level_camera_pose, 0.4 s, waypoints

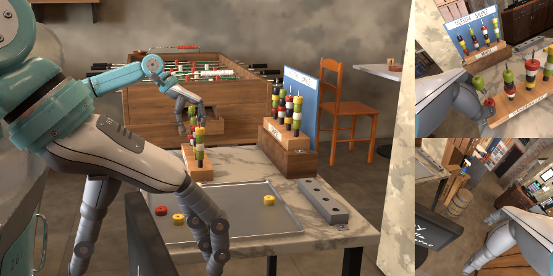R -56 216 319, 0 100 0, 100 0 9, 96, tips 15 -12 123, 21 106 124, 4 106 125. L -50 360 1208, 6 93 -37, -99 0 -16, 21, tips 15 -22 124, 15 -72 125, 6 -43 71. Base. Camera 447, 0 31 95, 100 1 0
R486554330500600500600500509096t500500500i500500500m500500500 L488590552506593463401500484021t500500500i500500500m500500500 B500500500

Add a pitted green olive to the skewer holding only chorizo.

L488588552506593463401500484022i500499500m500500503
